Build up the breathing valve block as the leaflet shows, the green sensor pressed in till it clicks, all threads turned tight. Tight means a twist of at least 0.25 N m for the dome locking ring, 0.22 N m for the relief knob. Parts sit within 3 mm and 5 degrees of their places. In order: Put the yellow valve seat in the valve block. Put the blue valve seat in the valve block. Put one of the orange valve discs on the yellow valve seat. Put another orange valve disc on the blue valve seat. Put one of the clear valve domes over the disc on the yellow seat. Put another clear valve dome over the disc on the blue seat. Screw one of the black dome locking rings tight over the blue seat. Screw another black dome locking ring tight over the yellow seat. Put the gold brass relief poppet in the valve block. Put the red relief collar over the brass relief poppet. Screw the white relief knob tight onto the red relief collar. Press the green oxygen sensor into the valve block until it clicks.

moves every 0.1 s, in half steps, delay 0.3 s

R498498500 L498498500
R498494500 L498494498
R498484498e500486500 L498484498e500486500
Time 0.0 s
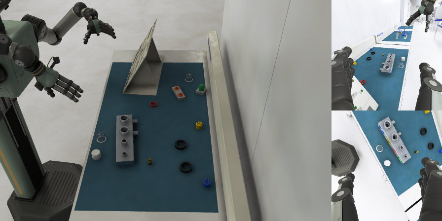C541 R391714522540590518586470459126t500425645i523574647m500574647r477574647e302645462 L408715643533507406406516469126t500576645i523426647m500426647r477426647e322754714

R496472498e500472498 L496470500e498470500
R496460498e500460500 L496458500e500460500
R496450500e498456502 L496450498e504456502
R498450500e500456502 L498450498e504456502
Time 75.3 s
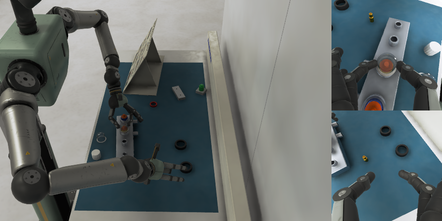C541 R487764468526571565593500463046t500468644i523602629m500531646r477602629e403688391 L444777545524567430406500467034t500527645i523414641m500475646r477413640e406701664

hold
Lt500498499m500503499
Lt500499500m500501500
L497498501t500501500m500499500
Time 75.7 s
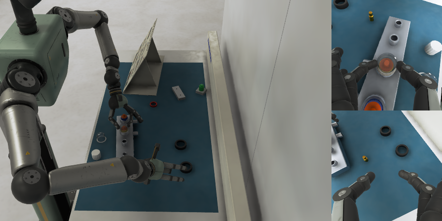C541 R487764468526571565593500463046t500468644i523602629m500531646r477602629e403688391 L444777545524567430406500467035t500527645i523414641m500474646r477413640e406702664

hold
Lt500501500m500499500
L500496500t500502500m500499500
L500486500t500505500i500499499m500495500r500499499
L497472501t500508500i500492495m500492500r500492495
L499454502t500509500i500490494m500491500r500490493
L506442500501502498500i500491494r500490494
L522446497511516487500i500492494r500492495
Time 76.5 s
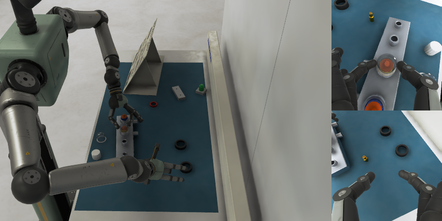C541 R487764468526571565593500463046t500468644i523602629m500531646r477602629e403688391 L444776545524567430406500467040t500530645i523414640m500472646r477413640e406701664

L538458494524532475500i500493495r500494495e557484482
L554470492531542466500i500495496e576486470
L563482490534548465500
L565490489535552466500i500499499
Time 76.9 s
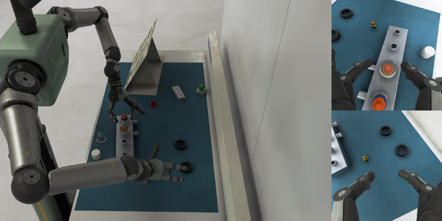C541 R487764468526571565593500463046t500468644i523602629m500531646r477602629e403688391 L447765545524569432404508475056t500538645i523402633m500464646r477401632e411696664

L559496489535554468500r500499499
L541502487532554471500
L515506486531556473500
L476506489531558473500e555484452
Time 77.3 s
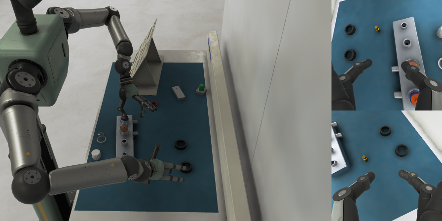C541 R488764468526571565593500463046t500468644i523602629m500531646r477602629e403688391 L459762543521578441406532510057t500538645i523398630m500463646r477398630e424694657

L447506494530558475500
L434508496529560478500
L431510497528560480500
L431512497529562483500
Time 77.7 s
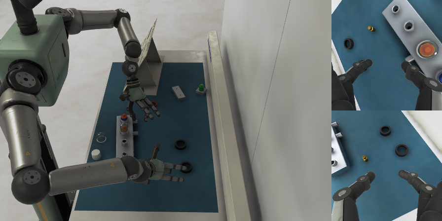C541 R487764468526571565593500463046t500468644i523602629m500531646r477602629e402688391 L463763541516587453428543555057t500538645i523398629m500463646r477398629e438692647

L434514496528564487500e549488426
L436516496527566489500e555464422
L437518497525564490500e555448411
L436520496524564493500e551446399
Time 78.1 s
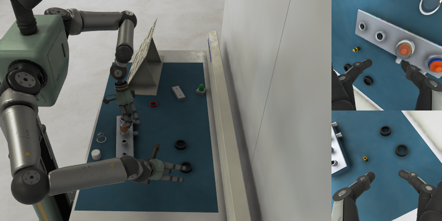C541 R487764468526571565593500463046t500468644i523602629m500531646r477602629e402688391 L448766540512594467468535588057t500538645i523398629m500463646r477398629e447690636

L435520498525566496500e543454390
L437520499522566497500e532456386
L441522498521562501500e519472392
L448520498518556502500
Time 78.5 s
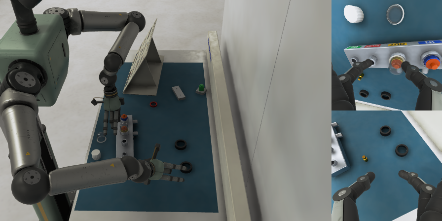C541 R487764468526571565593500463046t500468644i523602629m500531646r477602629e402688391 L434770539507598481517518597057t500538645i523398629m500463646r477398629e459681616

L456516499514546503500e501498424
L468510499509530503500e501488443
L480506502506518502500e502484465
L491502501502508501500e501490485
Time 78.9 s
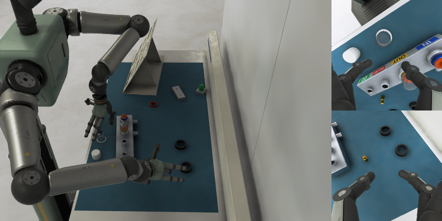C541 R487764467526571566593500463046t500468644i523602629m500531646r477602629e403688391 L422775538502600495560503580057t500538645i523398629m500463646r477398629e464676593

hold
hold
hold
L492508504
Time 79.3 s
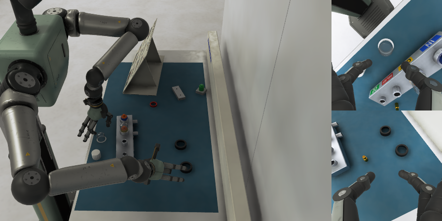C541 R487764468526571565593500463046t500468644i523602629m500531646r477602629e403688391 L417777538500600500572500569057t500538645i523398629m500463646r477398629e464673584

L487518506
L483530507
L483538507
L488538504
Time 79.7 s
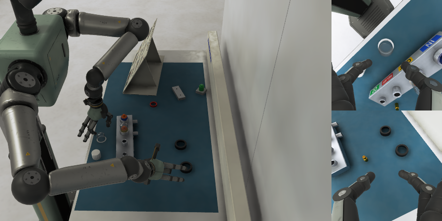C541 R487764468526571565593500463046t500468644i523602629m500531646r477602629e403688391 L417778538500600500572500569057t500538645i523398629m500463646r477398629e464674584

L494534504
L499528504
L499524504
L497512501
